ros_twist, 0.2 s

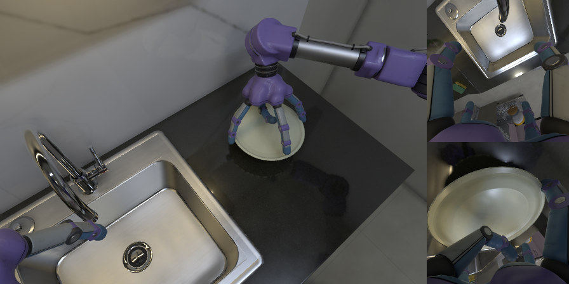R 419 -556 868, -21 37 -90, -44 79 43, 56, tips 0 34 120, 118 -2 174, 0 109 179, -118 -2 174. L 736 -32 1161, 0 0 -100, -46 -89 0, 195, tips 0 110 179, 110 0 179, 0 -110 179, -110 0 179. Camera 512 -62 1565, 8 -52 -85, -99 -17 1

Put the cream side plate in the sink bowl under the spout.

right_twist: {linear: {x: 0.094, y: 0.127, z: 0.002}, angular: {x: -0.01, y: -0.02, z: -0.70}}
right_gripper: {position: 0.056}
right_thumb: {thumb_x: 0.000, thumb_y: 0.000, thumb_z: 0.000}
right_index: {index_x: 0.000, index_y: 0.000, index_z: 0.000}
right_middle: {middle_x: 0.000, middle_y: 0.000, middle_z: 0.000}
right_ring: {ring_x: 0.000, ring_y: 0.000, ring_z: 0.000}
left_twist: {linear: {x: 0.000, y: 0.000, z: 0.000}, angular: {x: 0.00, y: 0.00, z: 0.00}}
left_gripper: {position: 0.195}
left_thumb: {thumb_x: 0.000, thumb_y: 0.000, thumb_z: 0.000}
left_index: {index_x: 0.000, index_y: 0.000, index_z: 0.000}
left_middle: {middle_x: 0.000, middle_y: 0.000, middle_z: 0.000}
left_ring: {ring_x: 0.000, ring_y: 0.000, ring_z: 0.000}
